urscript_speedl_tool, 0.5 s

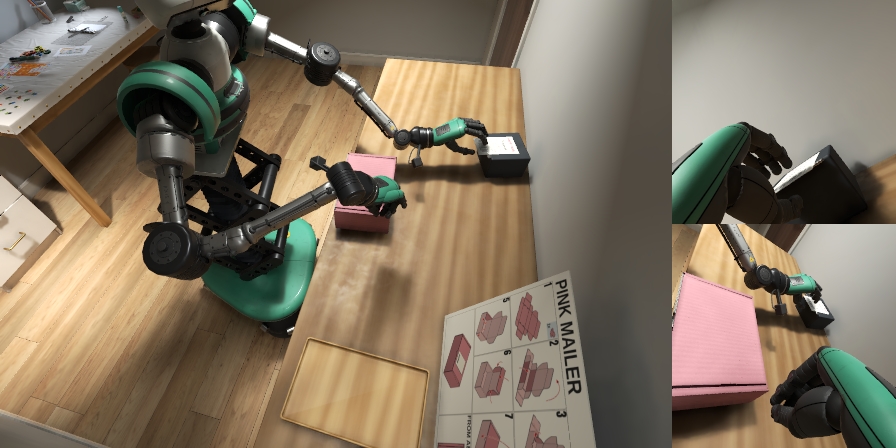R 63 653 548, 4 100 4, 71 -6 70, 0, tips 15 41 124, 21 51 126, 4 49 125, -12 51 122, -28 90 109. L 376 712 830, 84 55 -1, -55 84 2, 31, tips 15 -24 124, 21 -70 125, 4 -70 125, -13 -71 122, -28 -73 109. Base. Camera 1591, -4 79 62, 100 6 0

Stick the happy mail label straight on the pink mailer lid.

speedl(in_tool([0.000, 0.000, 0.000, 0.00, 0.00, 0.00]), a=5) # right
rq_move(254) # right
set_thumb([0.000, 0.000, 0.000]) # right
set_index([0.000, 0.000, 0.000]) # right
set_middle([0.000, 0.000, 0.000]) # right
set_ring([0.000, 0.000, 0.000]) # right
set_little([0.000, 0.000, 0.000]) # right
speedl(in_tool([0.000, 0.000, 0.000, 0.00, 0.00, 0.00]), a=5) # left
rq_move(206) # left
set_thumb([0.000, -0.016, 0.002]) # left
set_index([0.000, 0.012, 0.000]) # left
set_middle([0.000, 0.014, 0.000]) # left
set_ring([0.000, 0.014, 0.000]) # left
set_little([0.000, 0.016, 0.000]) # left
set_base([0.000, 0.000, 0.000])
